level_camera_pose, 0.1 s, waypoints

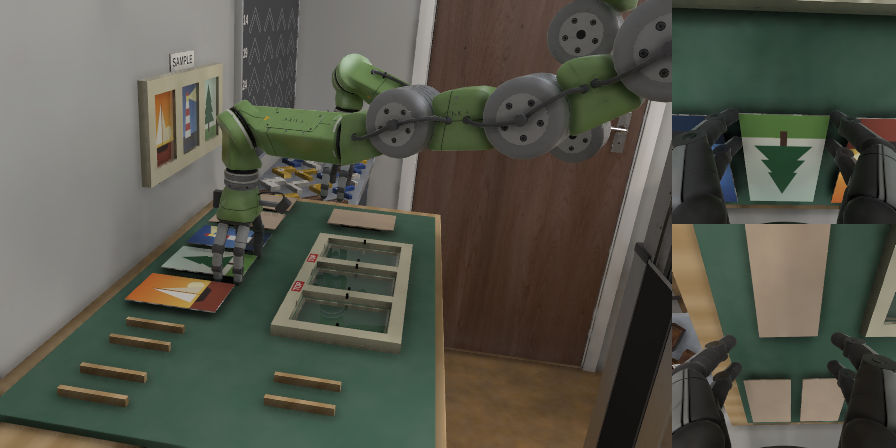R 29 394 1305, -7 100 1, -15 0 -99, 106, tips 18 -61 147, 18 61 147, -18 61 147, -18 -61 147. L -147 459 994, -2 100 0, -16 0 -99, 100, tips 18 58 147, 18 -58 147, -18 -58 146, -18 58 147. Base. Camera 489, 2 35 94, 100 -7 0
R507598576493600501485500401106t500500500i500500500m500500500r500500500 L463615499498600500484500401100t500500500i500500500m500500500r500500500 B500500500

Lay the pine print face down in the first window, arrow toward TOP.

L463615499499600500484500401094t500498500i500504500m500502500r500495500 B501500500
